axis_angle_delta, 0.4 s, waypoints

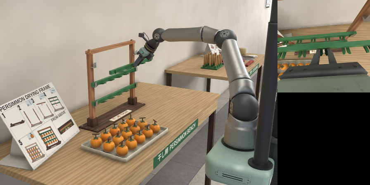R 710 -257 320, 64 0 -77, 0 -100 0, 25. Base. Camera -226 1328 714, 48 -83 -29, -86 -50 0

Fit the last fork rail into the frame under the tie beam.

position: 3.7 4.8 6.3; rotation: -0.39 -0.91 0.12 0.2; gripper: 0.0
base: 0.0 0.0 0.0
